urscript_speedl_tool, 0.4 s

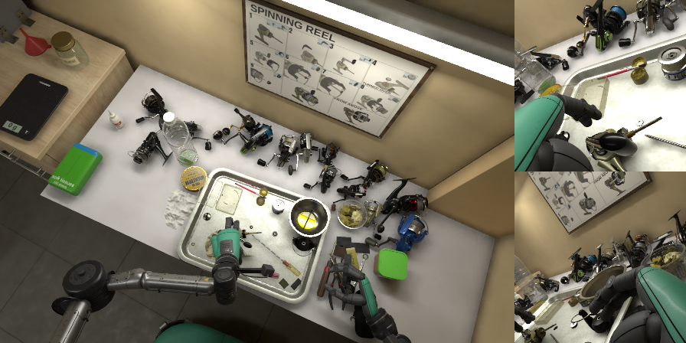R 205 958 57, -91 25 32, 28 -19 94, 30, tips 15 25 125, 24 69 125, 7 69 125, -10 40 66, -22 39 60. L -57 988 162, 8 99 13, 15 12 -98, 96, tips 15 10 123, 23 -104 125, 6 -104 125, -10 -40 66, -22 -39 60. Base. Camera 1039, 0 93 36, 100 0 0

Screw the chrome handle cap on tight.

speedl(in_tool([0.000, 0.000, 0.000, 0.00, 0.00, 0.00]), a=5) # right
rq_move(175) # right
set_thumb([0.000, 0.000, 0.000]) # right
set_index([0.000, 0.000, 0.000]) # right
set_middle([0.000, 0.000, 0.000]) # right
set_ring([0.000, 0.000, 0.000]) # right
set_little([0.000, 0.000, 0.000]) # right
speedl(in_tool([-0.002, 0.001, 0.048, 0.00, 0.00, 0.00]), a=5) # left
rq_move(0) # left
set_thumb([0.000, 0.000, 0.000]) # left
set_index([0.000, 0.000, 0.000]) # left
set_middle([0.000, 0.000, 0.000]) # left
set_ring([0.000, 0.000, 0.000]) # left
set_little([0.000, 0.000, 0.000]) # left
set_base([0.000, 0.000, 0.000])
